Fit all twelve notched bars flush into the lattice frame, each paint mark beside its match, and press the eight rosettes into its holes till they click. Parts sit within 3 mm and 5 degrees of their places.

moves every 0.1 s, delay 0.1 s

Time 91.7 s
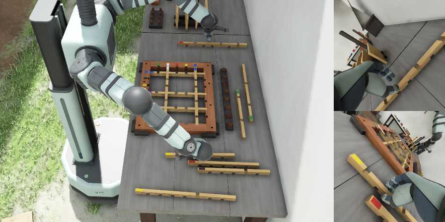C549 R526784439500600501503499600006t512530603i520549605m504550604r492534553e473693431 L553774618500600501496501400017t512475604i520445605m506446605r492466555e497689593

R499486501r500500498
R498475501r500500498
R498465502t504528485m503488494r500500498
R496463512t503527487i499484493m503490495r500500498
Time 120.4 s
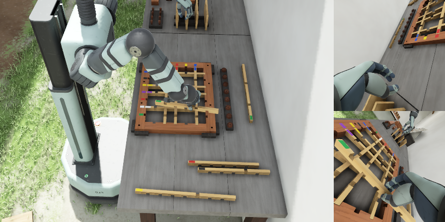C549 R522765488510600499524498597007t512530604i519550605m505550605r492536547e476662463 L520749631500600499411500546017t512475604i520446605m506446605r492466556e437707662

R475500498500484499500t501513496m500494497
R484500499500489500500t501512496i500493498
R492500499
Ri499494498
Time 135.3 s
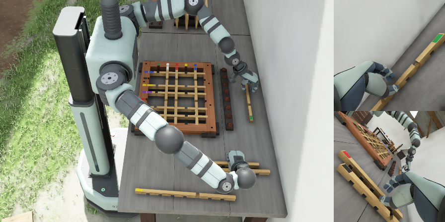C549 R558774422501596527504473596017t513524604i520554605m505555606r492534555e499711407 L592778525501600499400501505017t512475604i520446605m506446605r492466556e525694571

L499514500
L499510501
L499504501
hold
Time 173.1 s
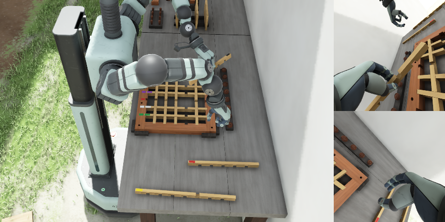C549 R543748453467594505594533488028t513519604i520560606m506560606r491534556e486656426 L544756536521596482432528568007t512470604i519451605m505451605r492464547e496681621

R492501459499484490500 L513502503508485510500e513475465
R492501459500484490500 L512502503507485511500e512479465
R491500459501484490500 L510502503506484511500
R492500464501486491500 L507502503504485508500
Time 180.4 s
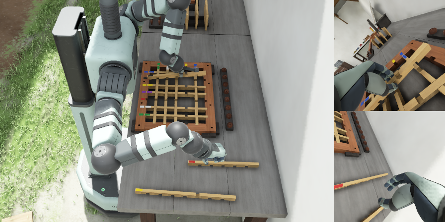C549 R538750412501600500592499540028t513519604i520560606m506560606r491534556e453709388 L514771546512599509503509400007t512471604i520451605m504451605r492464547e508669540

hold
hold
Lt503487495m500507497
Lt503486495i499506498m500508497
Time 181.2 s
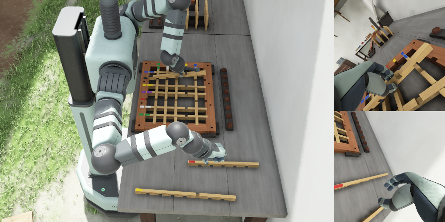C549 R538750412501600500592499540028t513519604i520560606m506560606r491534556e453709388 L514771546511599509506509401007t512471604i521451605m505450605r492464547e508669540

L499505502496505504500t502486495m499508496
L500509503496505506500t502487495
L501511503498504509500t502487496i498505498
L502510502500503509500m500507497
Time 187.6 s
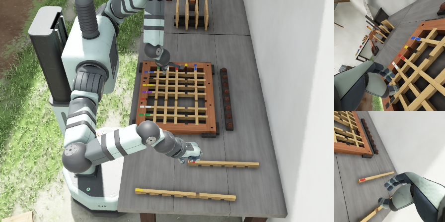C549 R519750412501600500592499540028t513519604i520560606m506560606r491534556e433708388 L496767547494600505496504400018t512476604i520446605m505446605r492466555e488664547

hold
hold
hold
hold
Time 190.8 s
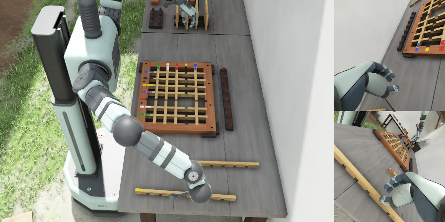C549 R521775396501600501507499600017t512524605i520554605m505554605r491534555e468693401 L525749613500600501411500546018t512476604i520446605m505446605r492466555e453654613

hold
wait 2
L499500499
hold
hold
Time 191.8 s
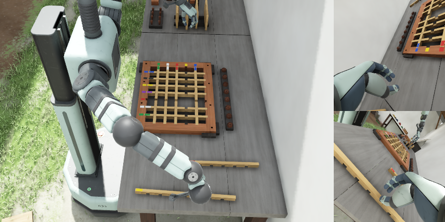C549 R521777395500600501507499600017t512524605i520554605m505554605r491534555e468694401 L525749613500600501411500546018t512476604i520446605m505446605r492466555e453654613

R499517500
R498514500
R498510500
R499505501
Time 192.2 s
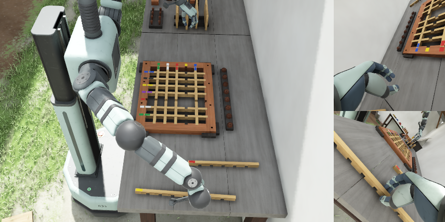C549 R521783395499600501507499600017t512524605i520554605m505554605r491534555e470698401 L525749613500600501411500546018t512476604i520446605m505446605r492466555e453654613

hold
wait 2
Rt500504500i500497500m500497500
Rt500506500i500495500m500496500
Rm500496500
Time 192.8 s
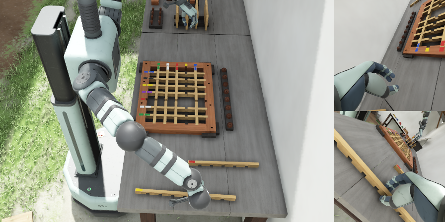C549 R521784395500600501507499600015t512526605i520553605m505553605r491534555e470699401 L525749613500600501411500546018t512476604i520446605m505446605r492466555e453654613

Rt500504499i500498500m500499500
Rt501513495i499494497m500495497r500500498
Rt503522490i498489495m500490495
R499495500t503523490i498488495m500489495r500500497
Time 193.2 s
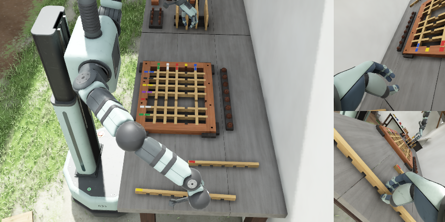C549 R521784395500600501507499600007t513531604i519550605m505551604r491534554e470699401 L525749613500600501411500546018t512476604i520446605m505446605r492466555e453654613

R499487500t504526487i498486495m499487494
R499476501t504529485i498484494m499486493r500500498
R499465501r500500498
R498462511499503500500t504527486r500500498
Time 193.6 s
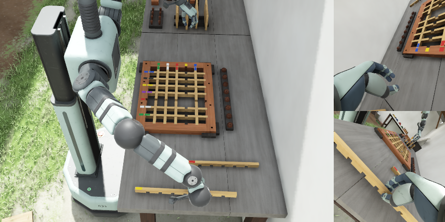C549 R521778395500600501507499600006t513531604i520550605m506550604r491534552e469696401 L525749613500600501411500546018t512476604i520446605m505446605r492466555e453654613

R498467529499510500500t503525488i497488495m497488494r500500498
R497478545500516499500t503521490i497491496m497490495r500500498
R497489554499519499500t503518493i497493497m497492497r500501498
R498496558499520499500t503516494i498493497r500501498
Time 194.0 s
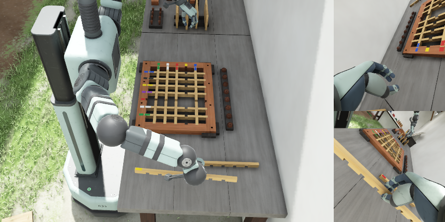C549 R520766409501600500524499597006t512531604i520549605m506550604r491534550e458688397 L525749613500600501411500546018t512476604i520446605m505446605r492466555e453654613

R499498559499521498500r500501498
R500499559499522498500
R499499559499522498500i499491497r500501499
R499499560499521498500t503519492i499490496
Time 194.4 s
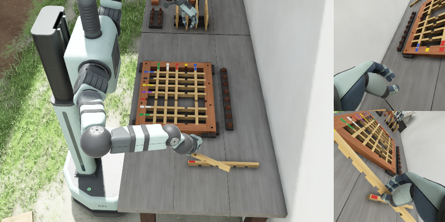C549 R520765433503600498553500585007t513530604i519550605m505550605r491535547e447694392 L525749613500600501411500546018t512476604i520446605m505446605r492466555e453654613

R499499560499521498500t503520491m500491496
R499499560499522498500e535478518
R499499559499522498500t503521491i498490496e547472529
R500499559499522498500i498489496e558464546
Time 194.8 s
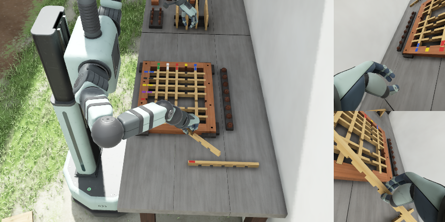C549 R520765459504600495576500565007t513531604i520550605m505550605r491536547e455688396 L525749613500600501411500546018t512476604i520446605m505446605r492466555e453654613

R500499559499522498500t503522491m499490495e564461565
R500499558499522498500t503521491e561466580
R500498556499521499500e550471594
R501498555499521499500t502519492i498490496m500491496e536477601
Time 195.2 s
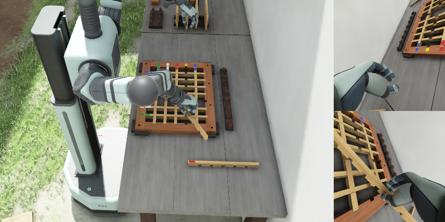C549 R520765483504600492592500539007t513531604i520550605m504550604r491536547e479673422 L525749613500600501411500546018t512476604i520446605m505446605r492466555e453654613

R500497555499521498500e522485602
R499498553499521498500e511495592
R499499546499518499500
R499499537500514500500m500492496
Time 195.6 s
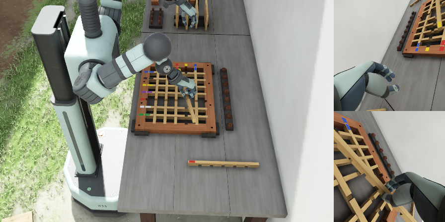C549 R520764509502599488600499508007t513531604i520550605m505550605r491536547e489666470 L525750613500600501411500546018t512476604i520446605m505446605r492466555e453654613

R499499526500510499500t502518492
R499499516500507499500
R499499507
R499499502500501500500t502520492m499491496
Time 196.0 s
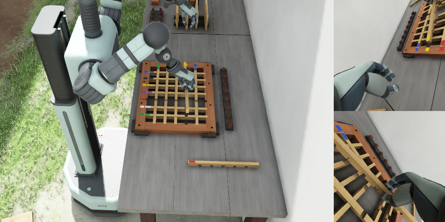C549 R519764517501599488600499498007t513530604i520550605m505550604r491536547e488667480 L525749613500600501411500546018t512476604i520446605m505446605r492466555e453654613

R499500499t503521491i498489496m499490496
Rt503522491
hold
Rt503521491
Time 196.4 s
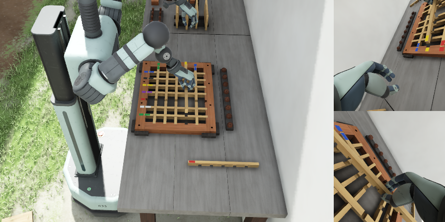C549 R519764517501599488600499497007t513531604i520550605m505550605r491536547e488668481 L525749613500600501411500546018t512476604i520446605m505446605r492466555e453654613

Rt502520492m500491495
Rt502518493i498490497m500491496
Rt502517493m500492496
Ri498491497
R500499498t502515495i498493497m499494497
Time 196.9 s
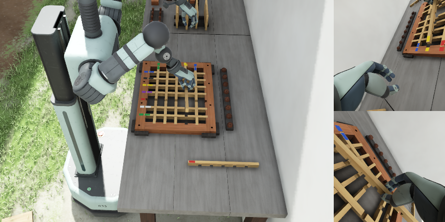C549 R519764517501599488600499497007t513530604i520549605m506550605r491536547e488668481 L525749613500600501411500546018t512476604i520446605m505446605r492466555e453654613

R500499497t502514495
hold
hold
Rt502517494i499491497m500493497
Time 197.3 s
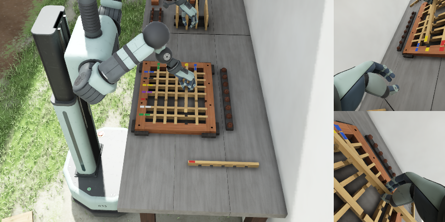C549 R520764516501599488600499497007t513530604i519550605m505550604r491536547e488668481 L525749613500600501411500546018t512476604i520446605m505446605r492466555e453654613

Rt502519492i499490496m500492496
R499499501501502498500
R500499504502503495500
R500501504502503495500
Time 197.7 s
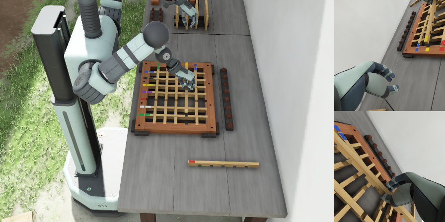C549 R520764517502599489600497496007t513530604i520550605m505550604r491536547e487668481 L525749613500600501411500546018t512476604i520446605m505446605r492466555e453654613

R500504501501502498500
R500509499500502500500
R499512499
R499510500
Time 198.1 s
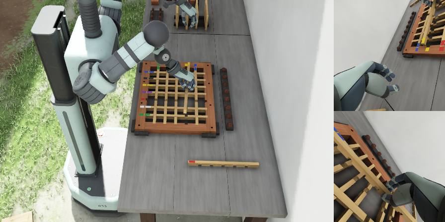C549 R520767518505599490600494492007t513530604i520550605m505550604r491536547e488669485 L525749613500600501411500546018t512476604i520446605m505446605r492466555e453654613

R499505499500499500500
R499502499500498500500
R498501499501497500500t502520492i498489496m499491496
R498500499501496500500
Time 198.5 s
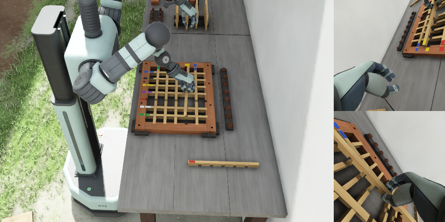C549 R520770518505599490600495494007t513531604i520550605m505550604r491536547e488671486 L525749613500600501411500546018t512476604i520446605m505446605r492466555e453654613

R499500498500496500500
R499500499500497499500
R499500499500497500500
R499500499500497500500t502519492
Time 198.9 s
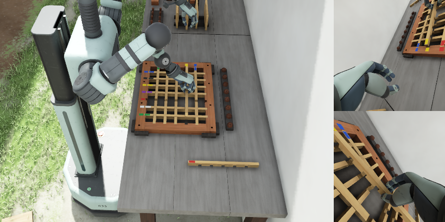C549 R520770518506599491600494499007t513531604i520550605m504550604r491536547e489671484 L525749613500600501411500546018t512476604i520446605m505446605r492466555e453654613

R499500499500497500500
R498500500500497500500
R499499500500497500500t501518493i499490496m500492497
R499499499500498500500
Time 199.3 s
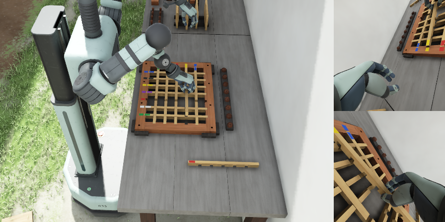C549 R520770518506599490600494504007t513530604i519550605m504549604r491536547e489671483 L525749613500600501411500546018t512476604i520446605m505446605r492466555e453654613

hold
hold
R500504499503502502500t501517494m501493497
R501509499506504504500t500516494
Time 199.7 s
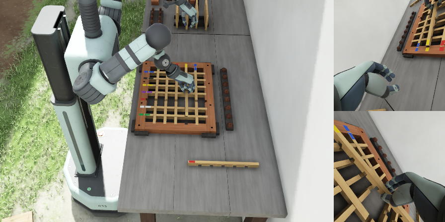C549 R520770518506599491600495505007t513530604i520550605m504549605r491536547e489671483 L525749613500600501411500546018t512476604i520446605m505446605r492466555e453654613

R502513498508504503500i498491497m500494497
R501514497509503501500t500515494i498492497
R499512497509501500500t500515495m499495498
R499508498507500500500t501514495
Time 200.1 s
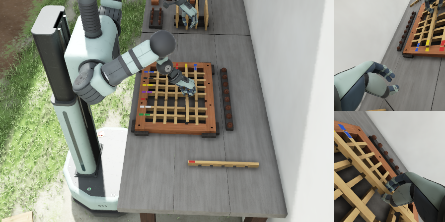C549 R521776517502600504600498499007t512530604i520550605m505550605r491536547e494675477 L525749613500600501411500546018t512476604i520446605m505446605r492466555e453654613

R499505499504500500500t501515494m500494497
R499504499503500500500
hold
R497502499501501500500t502518493i499491497m500493497
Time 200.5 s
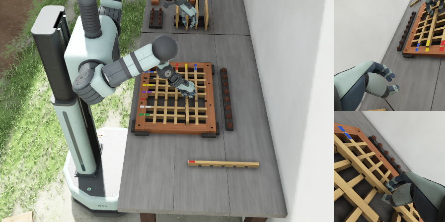C549 R521778517502600508600498499007t512530604i520550605m505550604r491536547e495677475 L525749613500600501411500546018t512476604i520446605m505446605r492466555e453654613

Rt502520492i498489496m499492497
R496501500501501500500t502521491m499491496
R497500500501501500500e502504500
R497500500t502520492e502504500
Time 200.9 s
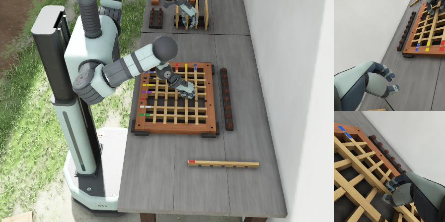C549 R520779517502600509600499497007t512530604i519550605m505550604r491536547e495677476 L525749613500600501411500546018t512476604i520446605m505446605r492466555e453654613

R496500500501501500500
R496501499500501500500
R498501499500500500500t502518493m500491496
R500502499499498500500t502517493
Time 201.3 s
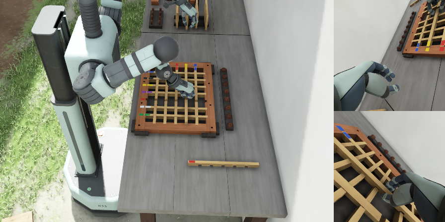C549 R520779517502600509600498496007t512531604i519550605m505550605r491536547e495678476 L525749613500600501411500546018t512476604i520446605m505446605r492466555e453654613

R501501499t502516494i499489496
Ri499490496m499492497
hold
R499499499t501516494m499493497
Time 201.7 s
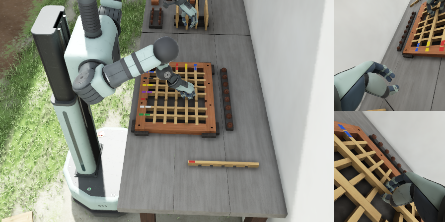C549 R520780517502600508600498498007t512530604i520550605m505550605r491536547e496678475 L525749613500600501411500546018t512476604i520446605m505446605r492466555e453654613

Rt501515494i499492497m500494497
hold
R499500499t501515495
R499502499
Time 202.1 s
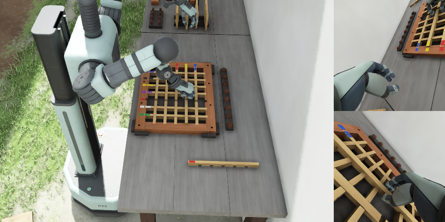C549 R520779517502600508600498497007t512530604i520549605m505550604r491536547e496678475 L525749613500600501411500546018t512476604i520446605m505446605r492466555e453654613

R500504499t501517494i498491497
R500504499
R499504499t501516494
R499504499i499492497
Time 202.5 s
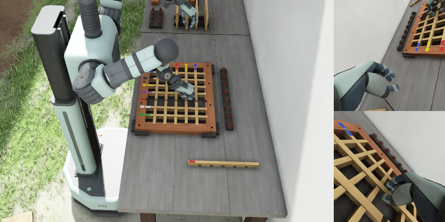C549 R520781517502600508600498497007t512530604i520549605m505550604r491536547e496680476 L525749613500600501411500546018t512476604i520446605m505446605r492466555e453654613

R499504499t501515495m499494498
R499503499t501514495
Ri498493497m500495498
Rm500495498
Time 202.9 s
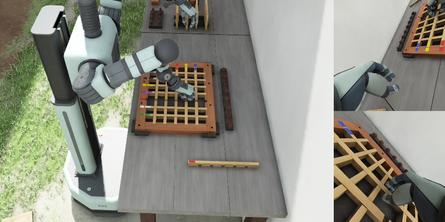C549 R520782517502600508600498497007t512530604i520549605m505549605r491536547e496680476 L525749613500600501411500546018t512476604i520446605m505446605r492466555e453653613

hold
Rt502515494i499492497
Rt502517493i499491497m500493497
Rt501514495i499493498m500495498
Rt500505499i499498499m500498499
Rt500499500i499500500m499500500
Ri500501500m500501500
R499501499499500500500t500499500i500501500m500501500
R499500499i500501500m500502500
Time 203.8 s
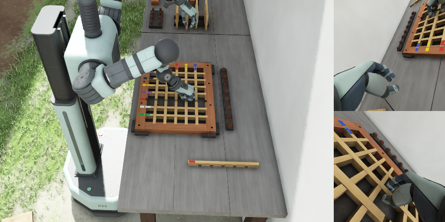C549 R520783517502600508600498497010t512528605i519551605m505550605r491536547e496681476 L525749613500600501411500546018t512476604i520446605m505446605r492466555e453654613

R499499499500500500500t500498500i500503500m500503500
Rt500497500
Rt500498500i500502500m500501500
Rt500498500m500501500r500499503
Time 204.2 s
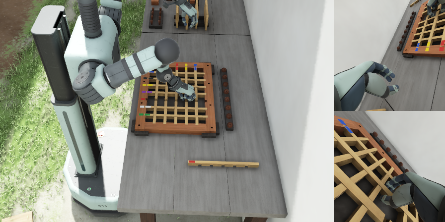C549 R520783517502600508600498497014t512526605i519553605m505553605r491536547e496681476 L525749613500600501411500546018t512476604i520446605m505446605r492466555e453654613

R499498499r500499504
R499491499r500499504
R499482498i501501500m500501501r500499505
R501472492500496500500r500499504
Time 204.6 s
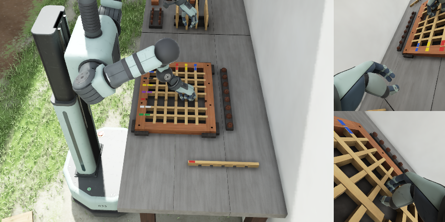C549 R520782517502600508600498498017t512524605i519554605m505554605r491535551e496680476 L525749613500600501411500546018t512476604i520446605m505446605r492466555e453653613

R504468483500491500500r500499504
R510477465499483501500
R514489450499475502500e483485421
R516497442499470502500e475488424
